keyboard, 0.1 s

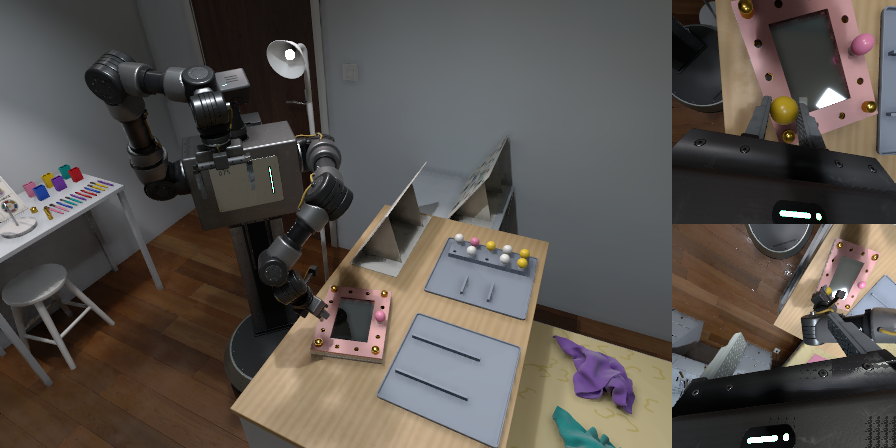R -307 548 933, 0 100 0, 96 0 27, 110. L -108 987 907, 32 88 35, 75 -1 -66, 33. Base. Camera 1100, -4 59 81, 100 6 0

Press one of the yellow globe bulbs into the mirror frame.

L> f11 x10
